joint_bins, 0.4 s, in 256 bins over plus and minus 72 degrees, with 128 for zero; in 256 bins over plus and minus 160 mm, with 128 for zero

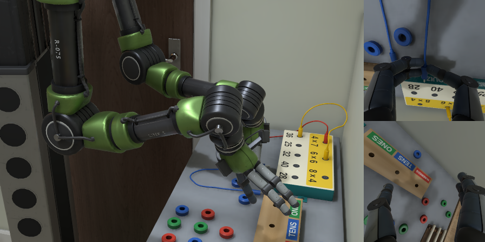R joints 21 -11 122 25 -105 39, 466 -315 141, 58 -21 -79, 35 -81 47, 126, tips 0 -75 146, 12 74 147, -12 74 147. L joints -38 12 81 143 100 110, 489 -14 33, 11 -9 -99, 28 96 -5, 5, tips 0 12 128, 12 -9 130, -12 -10 131. Torso joints 694. Base. Camera 294 -1109 713, -1 90 -44, 100 1 0

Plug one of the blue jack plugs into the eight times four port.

128 128 128 128 128 128 255 128 128 128 128 128 128 128 128 128 119 119 156 116 124 130 0 128 128 128 128 128 128 128 128 128 128 128 128 128
